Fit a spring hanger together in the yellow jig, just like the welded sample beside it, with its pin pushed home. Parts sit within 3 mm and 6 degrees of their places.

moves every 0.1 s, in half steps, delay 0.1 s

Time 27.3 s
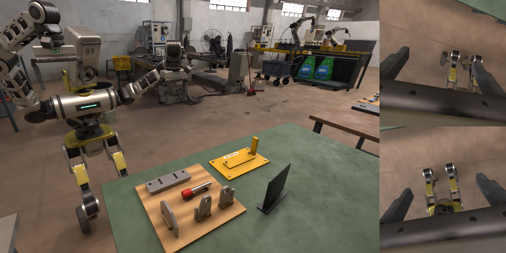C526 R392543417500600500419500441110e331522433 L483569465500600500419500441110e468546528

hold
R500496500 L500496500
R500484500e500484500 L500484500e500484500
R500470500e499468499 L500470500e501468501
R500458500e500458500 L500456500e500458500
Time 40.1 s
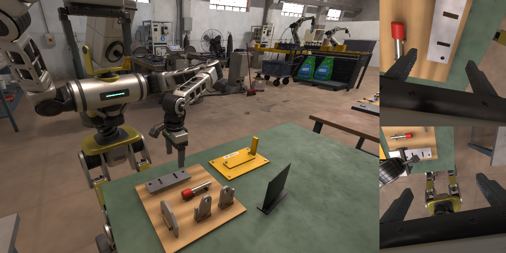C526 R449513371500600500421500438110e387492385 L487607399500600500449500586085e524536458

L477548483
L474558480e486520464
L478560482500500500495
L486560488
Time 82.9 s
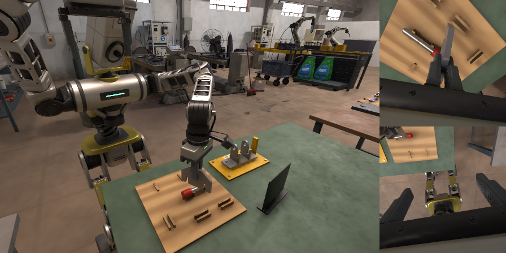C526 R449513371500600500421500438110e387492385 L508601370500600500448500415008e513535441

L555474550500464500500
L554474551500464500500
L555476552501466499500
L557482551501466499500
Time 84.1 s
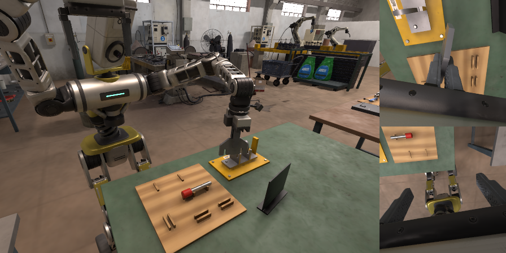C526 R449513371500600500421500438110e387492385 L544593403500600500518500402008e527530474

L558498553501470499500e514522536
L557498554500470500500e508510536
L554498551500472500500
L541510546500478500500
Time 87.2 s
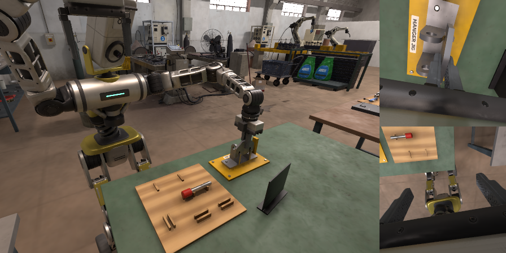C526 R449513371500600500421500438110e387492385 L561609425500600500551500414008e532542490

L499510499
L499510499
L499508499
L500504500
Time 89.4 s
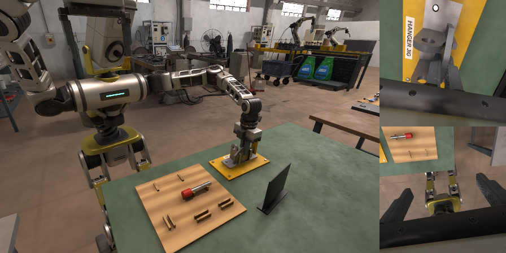C526 R449513371500600500421500438110e387492385 L561618425500600500551500414025e533546489

L500500500500500500500
hold
hold
hold
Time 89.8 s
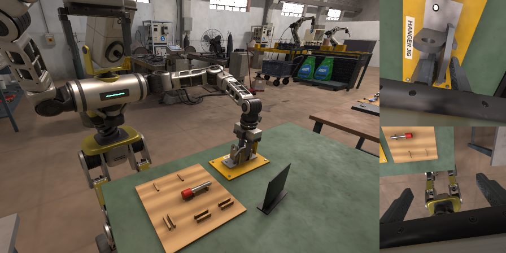C526 R449513371500600500421500438110e387492385 L561618425500600500551500414026e533546489

L500490500
L500478500
L501458501
L500442500e496474501
L492434494
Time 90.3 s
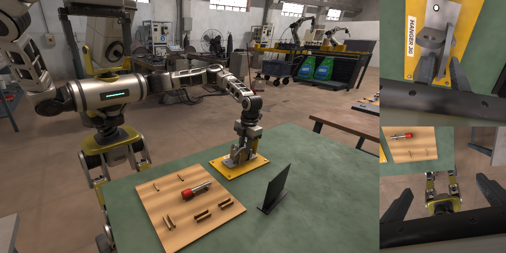C526 R449513371500600500421500438110e387492385 L561613425500600500551500414026e533544490

L478438485501500499506
L458462471503500495500
L440486454506500492504
L432498445508500490500
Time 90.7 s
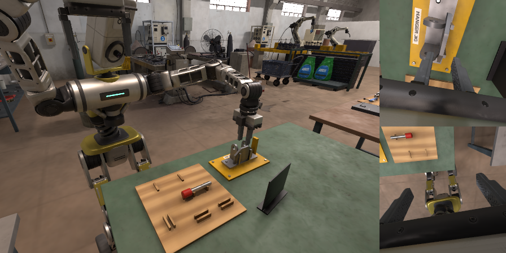C526 R449513371500600500421500438110e387492385 L557601422502600501551500414032e532539489

L429500442505500490504e490478444
L427502442505500490500e486476440
L427504442505500490500e484480434
L429510442506502492500
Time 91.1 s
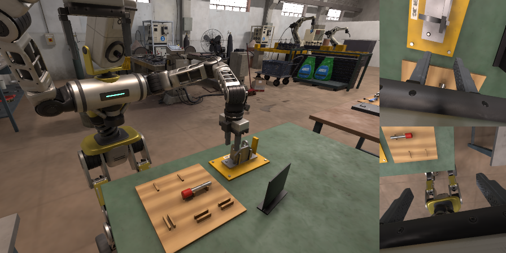C526 R449513371500600500421500438110e387493385 L542601410509599506551500414040e530534478

L431518444506502492504
L432524445505500490500
L434526444503500492500
L432526445503500492500e463502420
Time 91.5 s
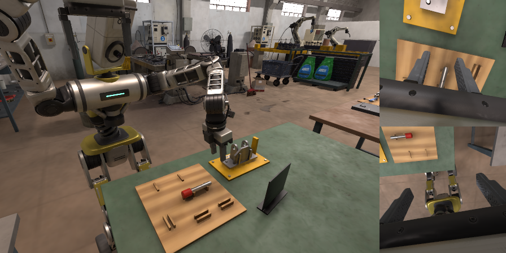C526 R449513371500600500421500438110e387492385 L527604398516598510550500414044e525533462

L431526447505500490503e457502423
L429524448506500492500e453508424
L431524447505500493500e449514425
L432524448503500492500
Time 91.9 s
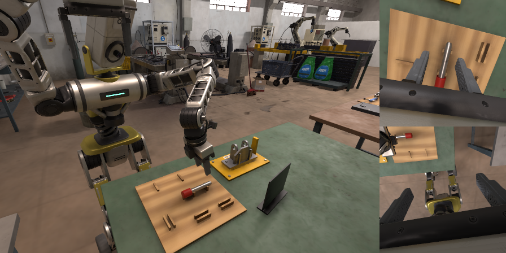C526 R449513371500600500421500438110e387492385 L512610386523596514551501414047e516534446

L433526450503500492503
L447528459503500492500
L462528470503500495500
L482524483
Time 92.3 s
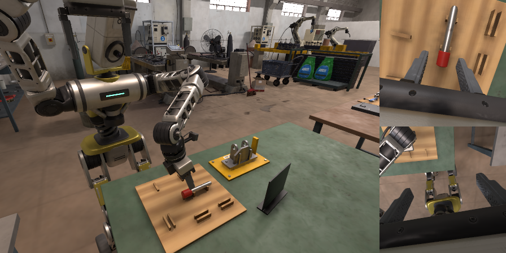C526 R449513371500600500421500438110e387492385 L499615376528594517551500414050e505539431

L495518491
hold
L500504500
hold
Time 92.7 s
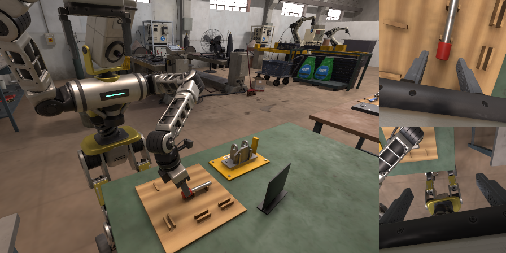C526 R449513371500600500421500438110e387492385 L496619373529594518551501414050e502543428

hold
L503504500
L504508502501500499496
L508518503
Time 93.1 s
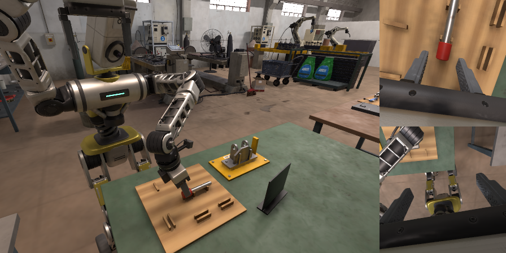C526 R449513371500600500421500438110e387492385 L496620373529594518551501414050e502543428

L510524505
L512528505500500500497
L510528505500500500496
L508524503e501506501
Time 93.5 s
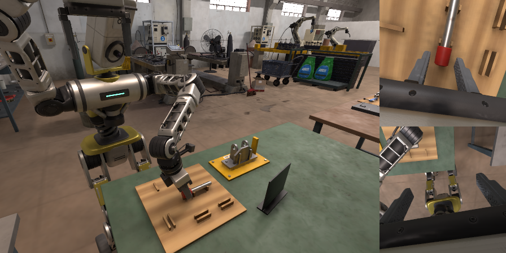C526 R449513371500600500421500438110e387492385 L498624374530594518551501414043e503545428

L505514503
L501506501
L500502500
hold
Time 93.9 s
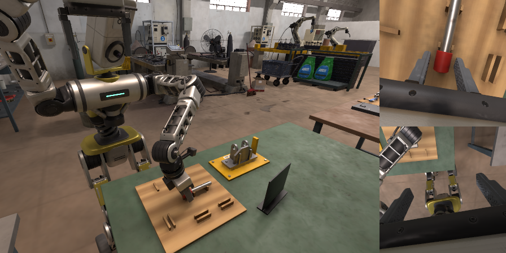C526 R449513371500600500421500438110e387492385 L499628375530594518551501414042e503547428

L500500500500500500460
L500500500500500500460
L500500500500500500472
hold
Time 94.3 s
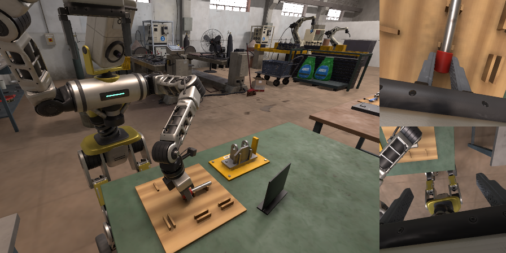C526 R449513371500600500421500438110e387492385 L500628375530594518551501414025e503547428

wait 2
L500494500
L499488499
L500478500
L503470503
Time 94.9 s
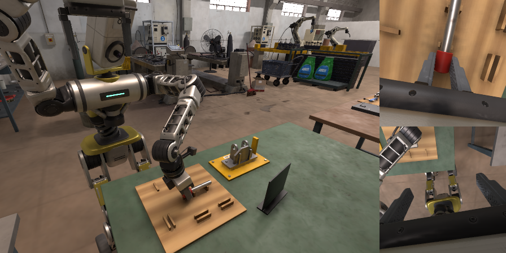C526 R449513371500600500421500438110e387492385 L499626375529594518551501414025e503546428

L506466513
L514468525
L522474537
L526482547500500500500
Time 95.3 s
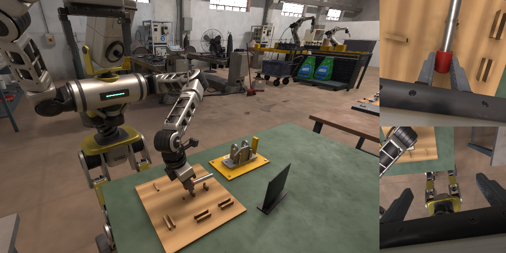C526 R449513371500600500421500438110e387492385 L502620378530594518551500414025e506542432

L527488551e535476541
L529490550e530474543
L530488551
L528486552
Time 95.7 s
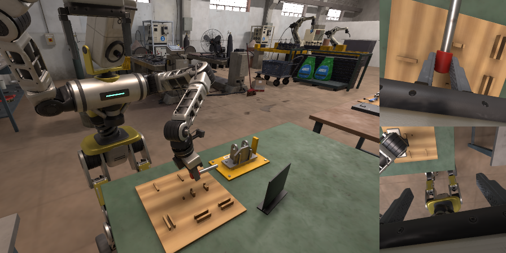C526 R449513371500600500421500438110e387492385 L507617389530594518551500414025e513536440

L528488552
L529490550
L531488550
L531488550
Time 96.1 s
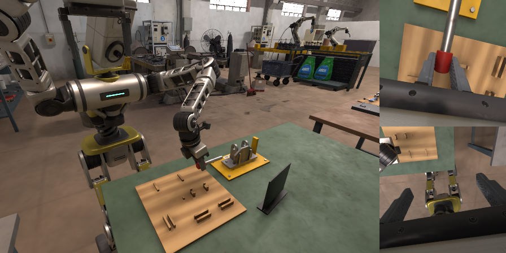C526 R449513371500600500421500438110e387492385 L514615400529594518551500414025e520533451

L534490544
L536494534
L537496526e519512536
L533498519
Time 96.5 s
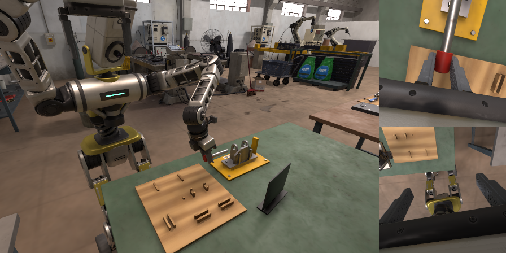C526 R449513371500600500421500438110e387492385 L521613409529594518551500414025e524532461

L523500514
L514500509
L505498503
hold
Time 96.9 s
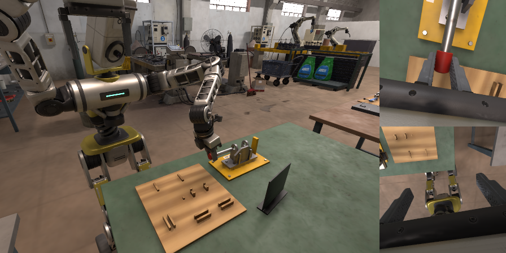C526 R449513371500600500421500438110e387492385 L526613411529594518551501414025e527534466

hold
L501498501
L504498504
L508498506
L510500508
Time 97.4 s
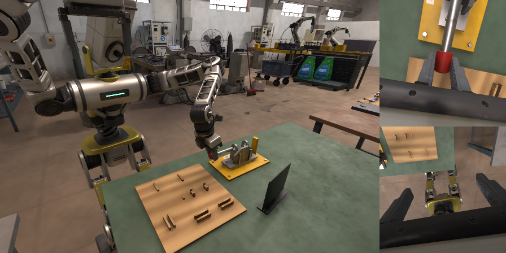C526 R449513371500600500421500438110e387492385 L526613412529594518551501414025e527534467

L511500506
L511500506
L511498506
L508498506
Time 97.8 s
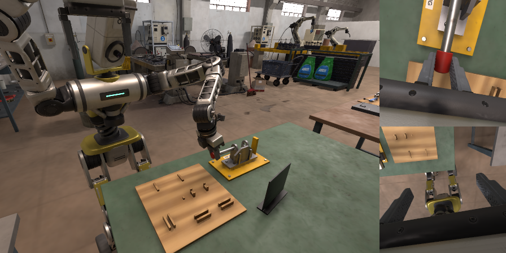C526 R449513371500600500421500438110e387492385 L529613413529594518551500414025e528534469

L507498505
L505498503
hold
hold
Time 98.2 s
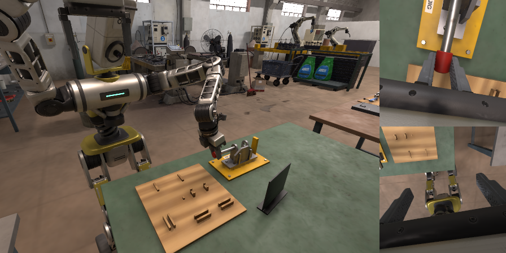C526 R449513371500600500421500438110e387492385 L530613414529594518551501414025e528535470

hold
L504498502
L508498506e505510509
L515500511e509516516
L519502512e509516519
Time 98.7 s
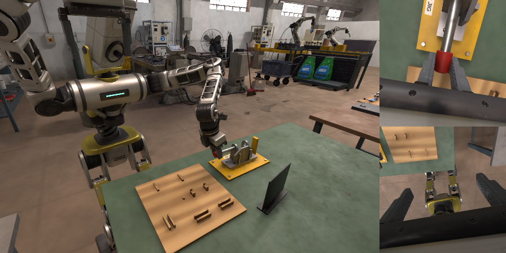C526 R449513371500600500421500438110e387492385 L531613415529594518551501414025e529535471

L521500511
L521498511
L519498512
L519498512
